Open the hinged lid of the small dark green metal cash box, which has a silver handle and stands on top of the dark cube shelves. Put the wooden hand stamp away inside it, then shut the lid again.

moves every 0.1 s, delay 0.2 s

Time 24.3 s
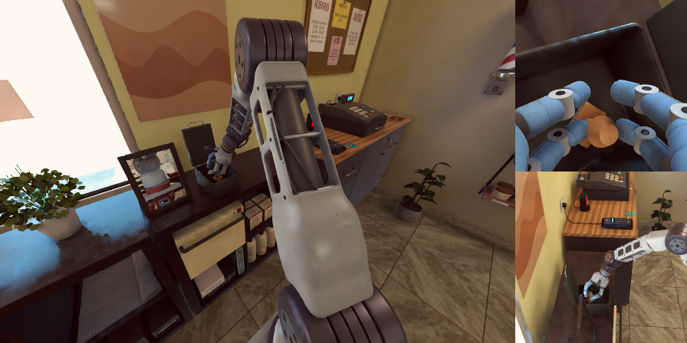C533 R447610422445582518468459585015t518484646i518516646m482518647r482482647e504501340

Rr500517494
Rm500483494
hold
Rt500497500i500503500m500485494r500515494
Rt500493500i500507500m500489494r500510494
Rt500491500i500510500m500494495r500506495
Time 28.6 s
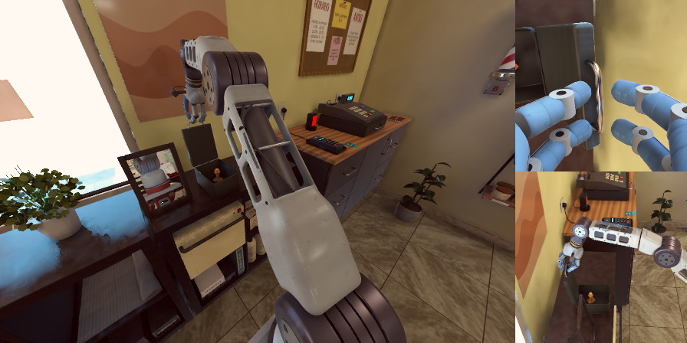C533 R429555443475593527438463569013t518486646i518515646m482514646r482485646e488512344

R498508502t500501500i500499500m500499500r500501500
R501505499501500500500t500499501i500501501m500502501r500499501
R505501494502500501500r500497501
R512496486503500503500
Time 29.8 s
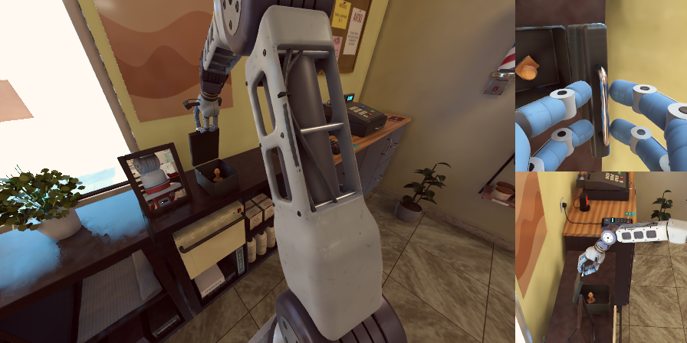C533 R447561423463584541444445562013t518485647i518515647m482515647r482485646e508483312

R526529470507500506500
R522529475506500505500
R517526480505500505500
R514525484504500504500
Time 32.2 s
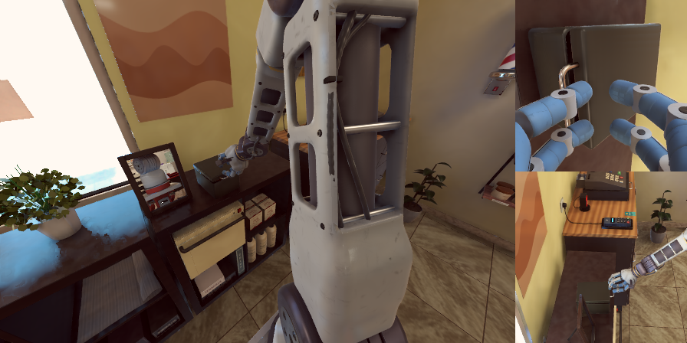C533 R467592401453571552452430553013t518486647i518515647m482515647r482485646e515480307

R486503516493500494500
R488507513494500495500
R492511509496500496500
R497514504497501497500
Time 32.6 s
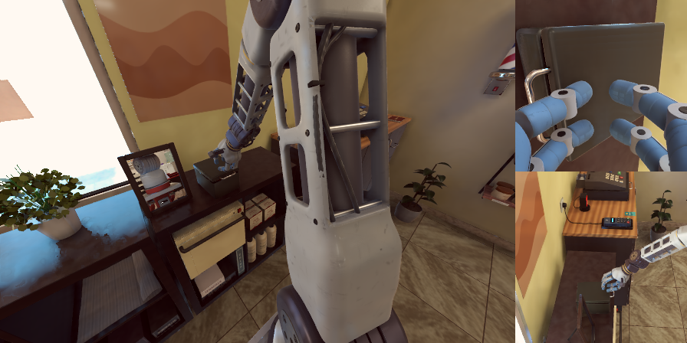C533 R462592407458579546448438558013t518486647i518515647m482515647r482485646e512482311

R499514502
R500514500
R500514500t500498501
R499513500t500495502r500496502
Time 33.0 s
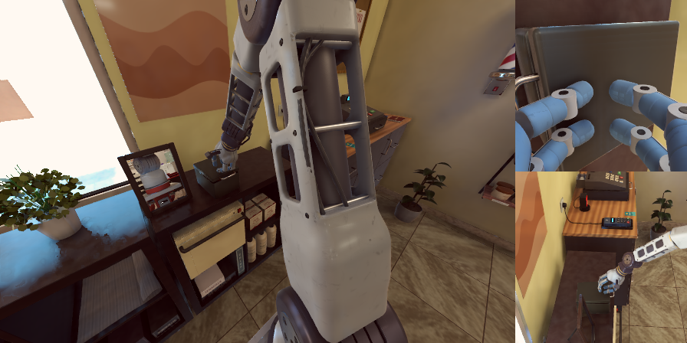C533 R460597409462582542445443561010t518488646i518515647m482515647r482488645e509484316

R499510500t500494502r500495503
R499504500t500491503r500492504
R499495500t500489504r500490504
R499486500500499501500t500488504r500488504
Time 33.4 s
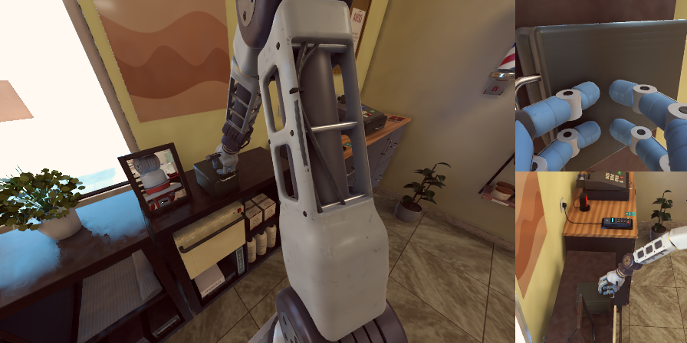C533 R460599409462582543445443561007t518492644i518515647m482515647r482492644e509485317

R499480500t500490503r500490503
R500482500t500498501r500499500
R500490500t500504499r500503499
hold
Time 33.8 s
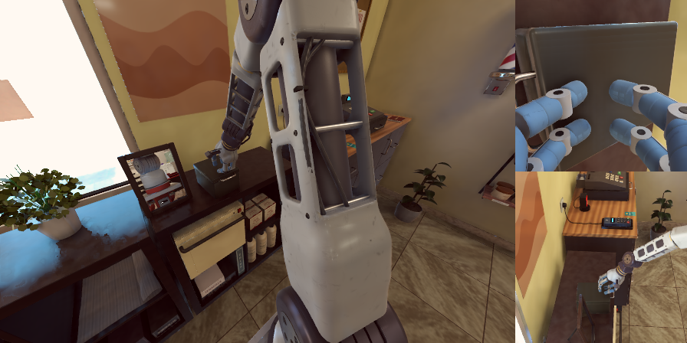C533 R460595409461582542445443561018t518480648i518515647m482515647r482481648e510484315

Rt500504499r500503499
hold
R500499500t500499500i500502500m500502500r500500499
R500494500t500495500i500505500m500505500r500495500
R501487500t500492500i500508500m500508500r500492500
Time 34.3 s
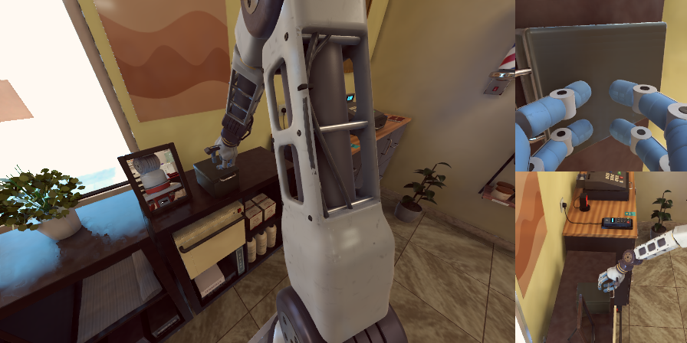C533 R460592409461582542445443561013t518485647i518515647m482515647r482485647e510483313

R503478497t500490500i500510500m500510500r500489500
R505472494t500489500i500511500m500511500r500489500
R509465489t500489500i500512500m500512500r500488500
R512462487t500489500i500512500m500512500r500488500
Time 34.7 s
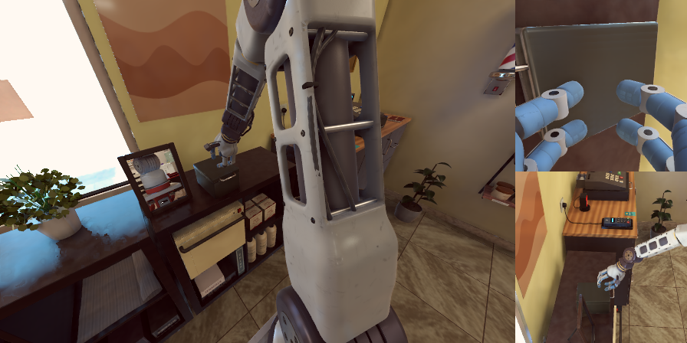C533 R460587409461582542445443561029t518477647i518522647m482522647r482478647e512481310

R514463486t500490500i500512500m500512500r500488500
R512469487t500489500i500512500m500512500r500489500
R509477490t500489500i500512500m500512500r500489500
R506485493t500489500i500512500m500511500r500489500
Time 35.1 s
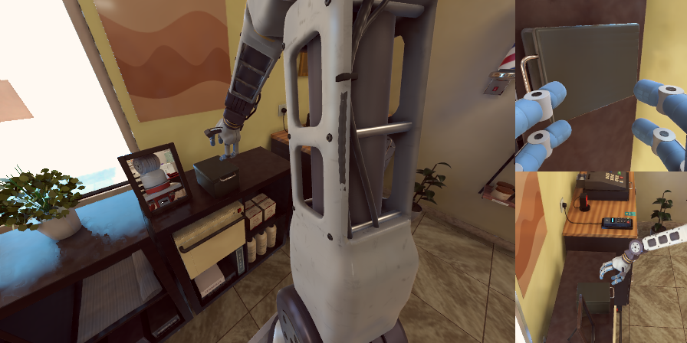C533 R464573404461582542445442561057t518463647i518536647m482536647r482463647e516477299

R503493497t500489500i500511500m500511500r500488500
R501497499t500489500i500511500m500511500r500488500
Rt500489499i500511499m500512499r500488499
Rt500488499i500511499m500512499r500489499
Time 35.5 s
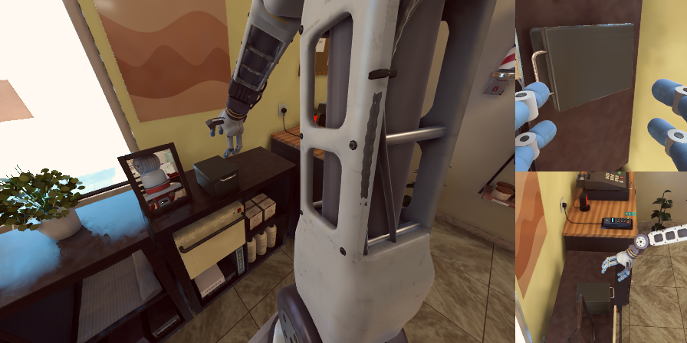C533 R467566401461582542445443561089t518447647i518552647m482552647r482448647e519475293

Rt500490500i500512500m500511500r500489500
Rt500490500i500512500m500511500r500489500
Rt500491500i500509500m500509500r500491500
Rt500495500
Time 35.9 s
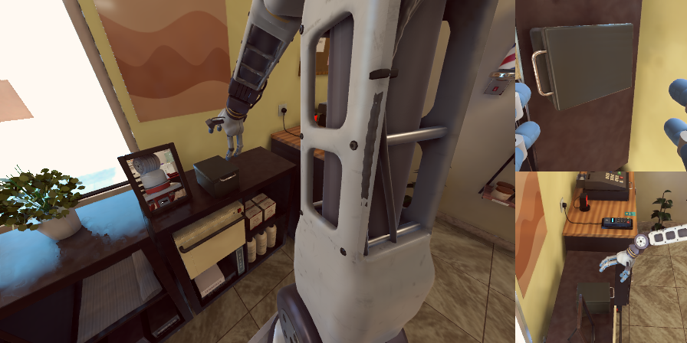C533 R467566401461582542445443561119t518432647i518567647m482567647r482433647e519475293

hold
hold
hold
hold
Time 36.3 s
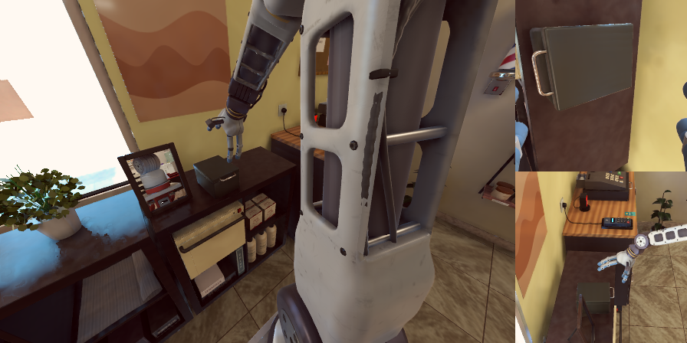C533 R467566401461582542445443561126t518426647i518574646m482574647r482426646e519475293

hold
hold
hold
hold
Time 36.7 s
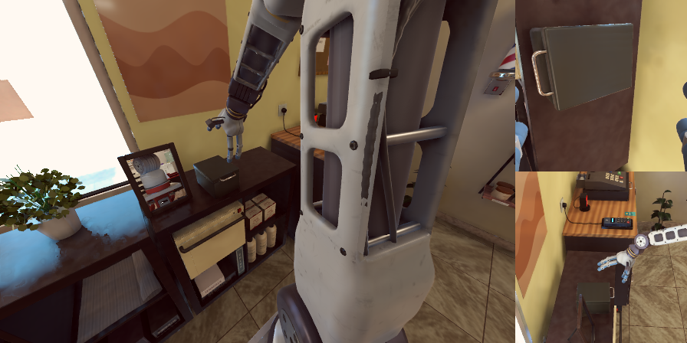C533 R467566401461582542445443561126t518426647i518574646m482574647r482426646e519475293

hold
hold
hold
hold
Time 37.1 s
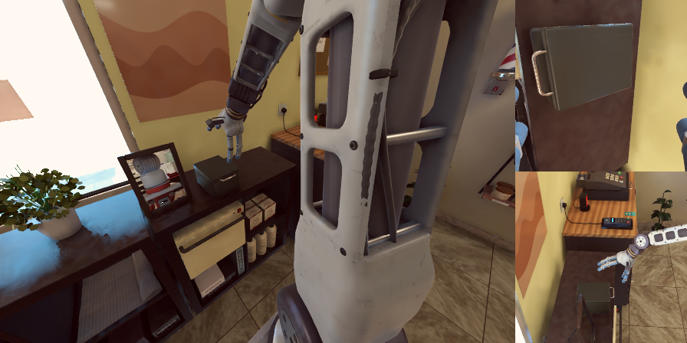C533 R467566401461582542445443561126t518426647i518574646m482574647r482426646e519475293

done
